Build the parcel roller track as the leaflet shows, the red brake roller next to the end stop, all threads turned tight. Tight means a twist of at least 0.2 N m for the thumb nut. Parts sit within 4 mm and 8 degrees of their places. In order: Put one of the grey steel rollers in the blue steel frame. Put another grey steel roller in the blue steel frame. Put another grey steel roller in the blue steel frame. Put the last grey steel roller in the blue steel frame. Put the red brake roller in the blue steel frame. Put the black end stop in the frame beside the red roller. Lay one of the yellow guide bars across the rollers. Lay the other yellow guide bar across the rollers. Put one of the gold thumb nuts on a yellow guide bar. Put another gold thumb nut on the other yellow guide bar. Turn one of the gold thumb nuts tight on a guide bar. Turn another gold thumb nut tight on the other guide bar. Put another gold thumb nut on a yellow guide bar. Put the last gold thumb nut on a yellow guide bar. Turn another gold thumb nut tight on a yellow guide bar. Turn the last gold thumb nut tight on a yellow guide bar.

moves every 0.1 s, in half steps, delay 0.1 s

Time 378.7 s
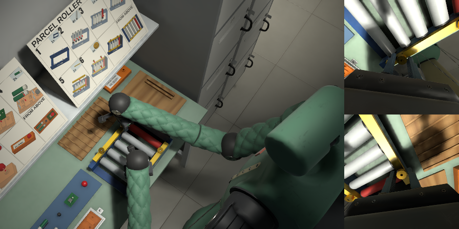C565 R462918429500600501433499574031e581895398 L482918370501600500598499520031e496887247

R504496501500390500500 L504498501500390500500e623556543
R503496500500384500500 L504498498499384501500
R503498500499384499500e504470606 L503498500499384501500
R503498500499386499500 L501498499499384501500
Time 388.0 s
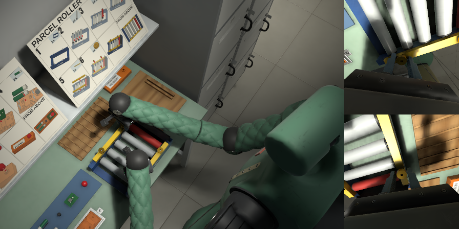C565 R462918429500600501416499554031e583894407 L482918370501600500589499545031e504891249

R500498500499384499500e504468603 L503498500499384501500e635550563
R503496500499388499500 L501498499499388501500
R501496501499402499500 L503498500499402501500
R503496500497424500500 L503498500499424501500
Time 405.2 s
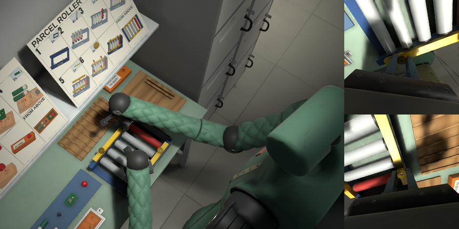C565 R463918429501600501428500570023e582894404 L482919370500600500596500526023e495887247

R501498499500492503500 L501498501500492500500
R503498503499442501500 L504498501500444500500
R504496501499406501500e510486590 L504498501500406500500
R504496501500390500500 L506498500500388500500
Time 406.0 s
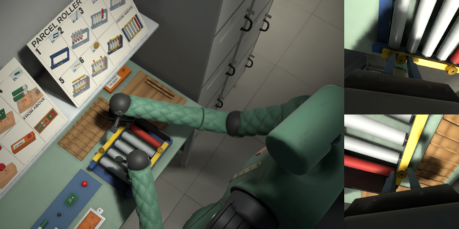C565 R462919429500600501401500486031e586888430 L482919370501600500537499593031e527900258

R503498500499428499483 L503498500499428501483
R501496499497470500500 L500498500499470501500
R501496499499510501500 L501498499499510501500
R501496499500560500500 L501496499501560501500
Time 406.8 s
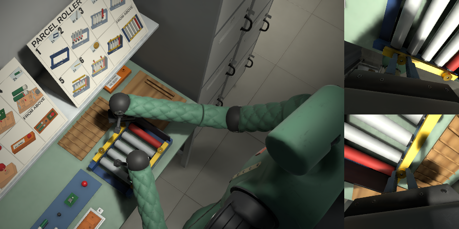C565 R462919429501600501401500511023e585892419 L482919370500600500560500580023e512895251

R501496499500614503500e477516401 L503496500500614500500
R501496499499602504500 L503496500500600500500
R501496499499576504510 L503496500500574500510
R503496500500536503508 L503496500500534500508
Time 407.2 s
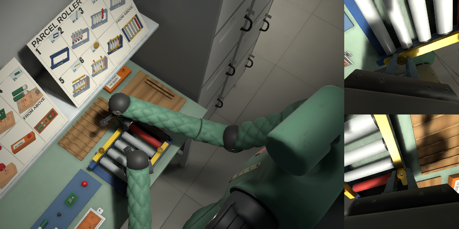C565 R462919429500600501433500575023e582895401 L482919370500600500598500520023e491885246

R503496500499492501500 L503496500500490500500
R501496501499442501500e504492561 L501496501500442500500
R501496501500406500500 L504496501500408500500
R503498503500388500500 L504498501500388500500
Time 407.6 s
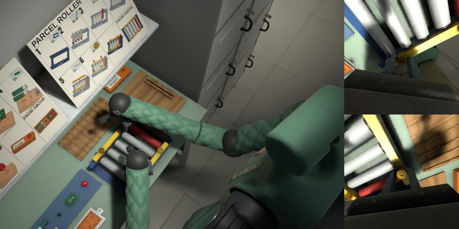C565 R462919429500600501428500569031e583895404 L482919370501600500596499527031e495886247

R504498501499386499500e508472602 L503498500499384501500e625556546
R503498500499386499500 L501500499499384501500
R503496500499386499500 L503498500499386501500
R501496499497402500500 L503498500499402501500
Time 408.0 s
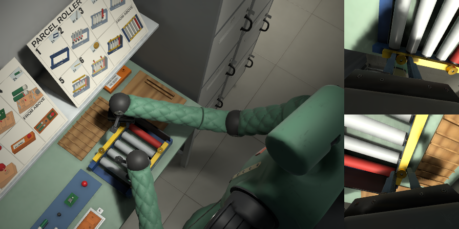C565 R462919429500600501400500497031e586890425 L482919370501600501547499588031e520898254

R501496501499424501500e496468564 L503498500499424501500
R501498499499456501500 L501498499499456501500
hold
R503498497
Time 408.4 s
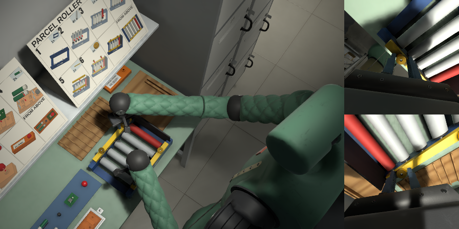C565 R462919429499600500417500444031e587884438 L482919370500600500493500600031e539903264

hold
hold
hold
hold
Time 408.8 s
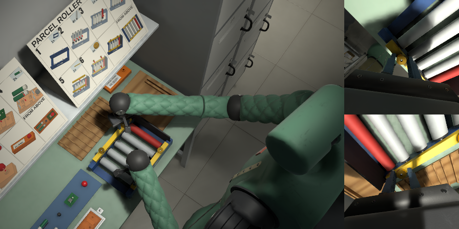C565 R462919429500600500417500444031e587884438 L482919370500600500494500600031e539903264

hold
hold
R503496500500510500483 L503496500500510500483
R503496500500528500500 L503496500500528500500
R501496499500562500500 L501498499500562500500
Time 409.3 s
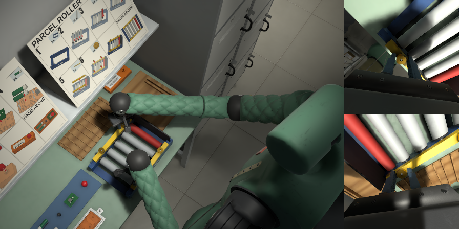C565 R462919429500600500416500446031e587885437 L482919370500600500496500600028e538903263

R501498499500594500500 L503498500500594500500
R501498499500610500500 L503498500503610500500
R501498499501614501500e483526409 L503498500503614500500
R501498499501616501500 L503496500500616500500
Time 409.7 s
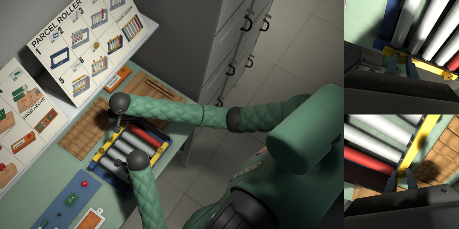C565 R462919429500600500400500501023e586890423 L482919370500600500551500586023e519897254

R501498501500614503500 L503496500500616500500
R503498500500598503500e476512413 L503496500500598500500
R503498500500574503510 L503496500500574500510
R503498500500534503508 L503496500500532500508
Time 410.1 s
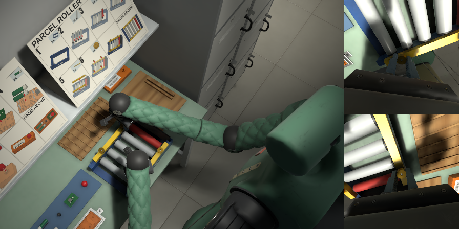C565 R462919429501600501434500575023e582895401 L482919370501600500598499520023e491885246

R503498500499492501500 L503496500500490500500
R501496501499442501500e504490558 L503496503500442500500
R501496501500406500500 L503498503499406501500
R503496503500390500500 L504498501499390501500
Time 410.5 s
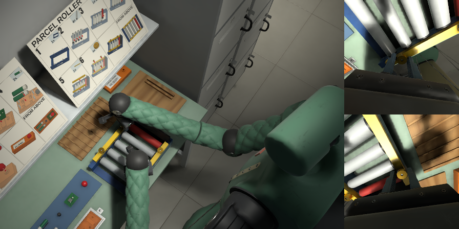C565 R462919429500600501422500562031e584894410 L482919370501600501593499537031e500889248

R503498500499386501500e507472603 L503498500499386501500
R501496501499384501500 L501498499499384501500
R501496501499386499500 L501498499499388501500
R501496499499402499500 L504498498499402501500
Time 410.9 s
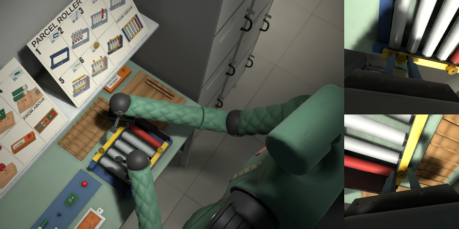C565 R462919429500600501400500497031e586890425 L482919370501600500547499588031e519897254

R503496500499426499483 L503498500499426501483
R501498499499468501500 L501498501499468501500
R501496501499512501500 L501498499499512501500
R501498496500560500500e491516459 L500498500501560501500
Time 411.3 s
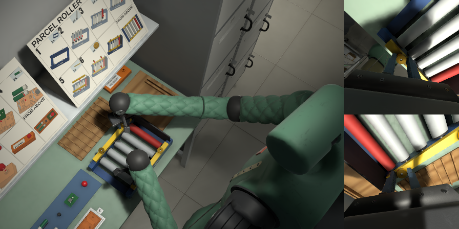C565 R462919430499600500414500448024e587886435 L482919370500600499499501600023e535902262

R501498499500594500500 L500498500501594501500
R501498499500612500500 L501498501501612501500
R501498499499616501500 L501498501501616501500
R501498499500616503500e479522400 L501498501501618501500
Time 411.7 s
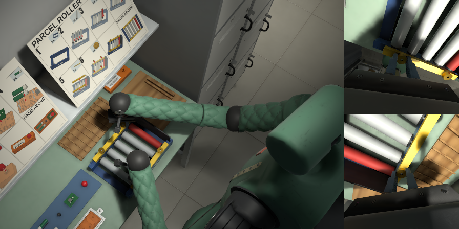C565 R462919430500600501400500501023e586890424 L482919370500600500551500586023e518897253

R501498499500616503500 L501498501500618500500
R501498499499602501500 L503496500500602500500
R501498499499580501510e477506430 L503496500500580500505
R503498500500538503506 L503496500500536500500
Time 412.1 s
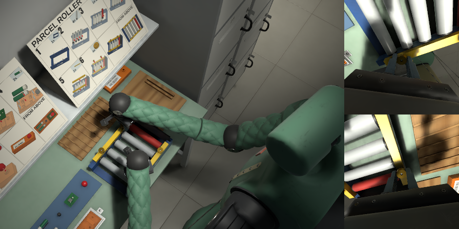C565 R462919429501600501428500569025e582894405 L482919370500600501596499527025e494886246

R501498501500494503500 L503496500499492501500
R504496501500444500500 L504496501499444501500
R504496501500408500500e509484589 L504496501500408500500
R503496503500390500500 L506498500500388500500
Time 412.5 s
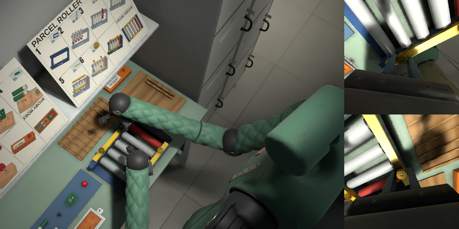C565 R462919429500600501427499569031e583894405 L482919370500600501596500528031e494886247

R503496503499386499500 L503498500499386501500
R503496500499384499500 L503498500497384500500
R501498499499386499500e501462598 L501500499499386501500
R501498499499404499500 L501500499499404501500
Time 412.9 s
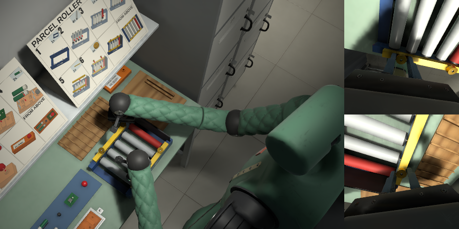C565 R462919430500600501400500496031e586890425 L482919370500600500546500589031e518897254

R501496501499428499483 L501498499499428501484
R501496499499468501500 L503498500500468500500
R501496499499510501500 L503496500501510501500
R503498497499560501500 L503496500501560501500
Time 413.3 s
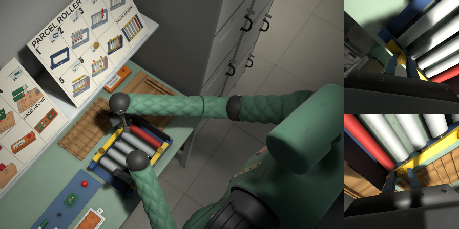C565 R462919430500600501414500449025e587885436 L482919370501600500498500600024e535902261

R501498499500596500500 L500496500501598501500
R501498499500614500500e486530412 L500496500500616500500
R501498499500616500500 L501496501500618500500
R501498501500618503500 L501496501500618500500
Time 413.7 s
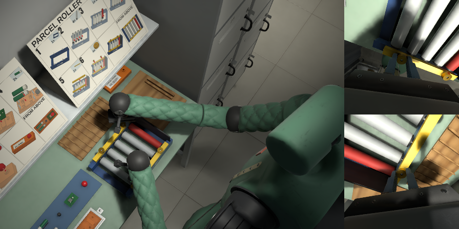C565 R462918429500600501400500500025e586890424 L482919370500600501550499587025e518897253

R501498501500606503500e480518409 L503496500500606500500
R503498500501570501500 L503496500500570500500
hold
L503496500
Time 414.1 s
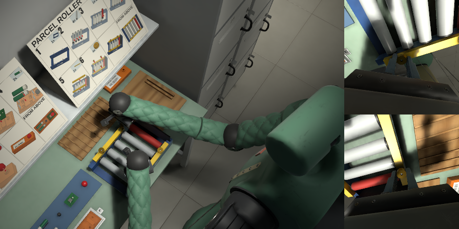C565 R462918429500600500423500563024e583894408 L482919370500600501594499535025e496887247

hold
L503496500500502500500
hold
hold
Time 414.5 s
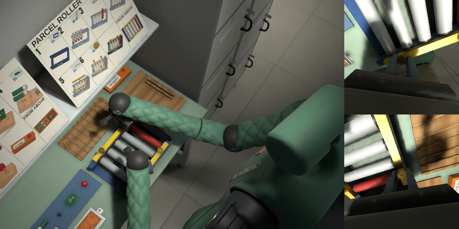C565 R462918429500600501424500565024e583894407 L482919370501600501595499533024e495887246

R503498500500532503500 L503496500500530500500
R503498500500556503500 L503496500500554500500
R501498499500548500500 L503496500500546500500
hold
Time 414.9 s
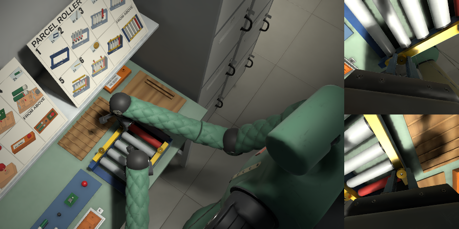C565 R462919429500600501441499581025e581895400 L482919370501600501599499511024e488883245

hold
hold
hold
R503498500500502500511 L501496501500502500513
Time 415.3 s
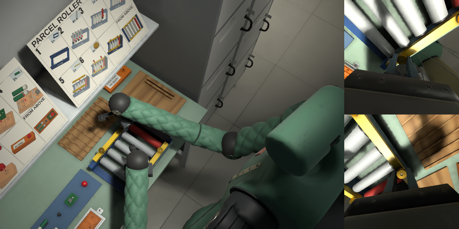C565 R462919429500600501444500583025e581895399 L482919370501600500600499508023e488883245

hold
hold
hold
R501490501500500506500 L503496500501496501500
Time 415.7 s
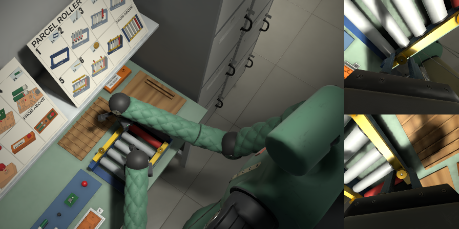C565 R462919429501600501444500583036e581895399 L482919370501600500600499507036e488883246

R500476500503500511500e505500507 L503490500504486501500
R500458503505500521500 L504482501509470502500
R503440506507500528500 L503472503511454502500
R524438519507504531500 L503468500514444502500e561528496
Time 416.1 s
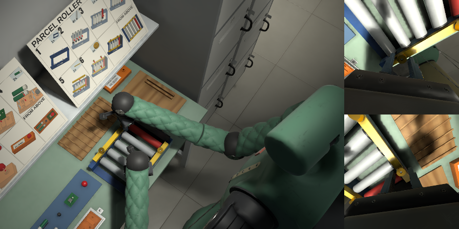C565 R462913430490599503445492583036e584896399 L482917370500600505598499522036e491884244

R551446536507510525500 L498468496514438505500
R579462550505514515500e564518510 L495470487513436506500
R594476558502516507500e566514514 L489470479513436506500
R601488562501518501500e567514512 L481470461512436508500
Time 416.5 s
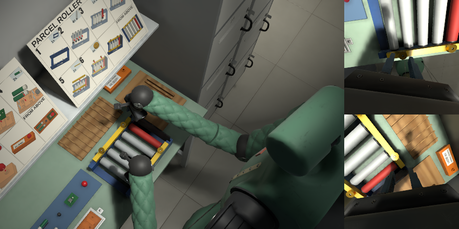C565 R476903439476597509454480587036e600901399 L481910368492599514575497566036e508890241

R601492562501518501500e567512507 L473468435512436508500
R602492560501518501500e568512505 L466468412510438507500
R601490559501518501500e567508507 L463472401510440504500
R603492559501518501500e568508505 L459476396510440504500
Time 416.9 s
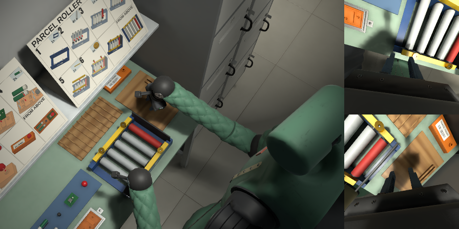C565 R496901451476596513466479592036e615903400 L474904352482597516540493591036e523889230

R601492559503518503500e564506504 L459476396509440505500
R585494552503516503500e554504503 L462476399507442504500
R563494541501512501500e537500504 L464478403507444501500
R538496524 L469482415507452501500
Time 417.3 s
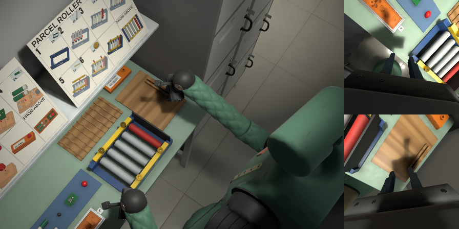C565 R514900461476595517477477594036e627904400 L465899331474596513500487599036e539887221

R516498509 L477486439504466501500
L487490464501480501500
L495494485
hold
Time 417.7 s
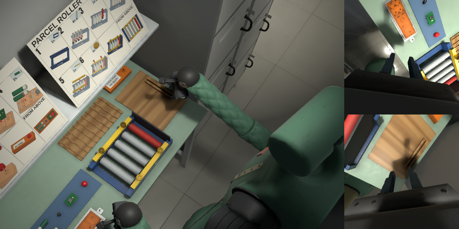C565 R515900462476595517477477595036e628904400 L462898322472595511483484597036e545887219

L503498500500500500500
hold
hold
hold
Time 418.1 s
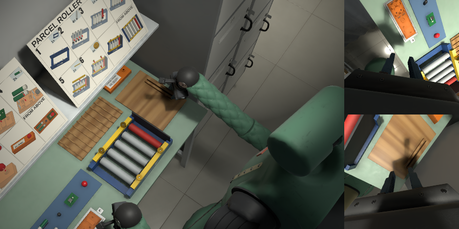C565 R515900462476596517477477595036e628904400 L462898322472595511483484597036e546886219

hold
hold
hold
hold
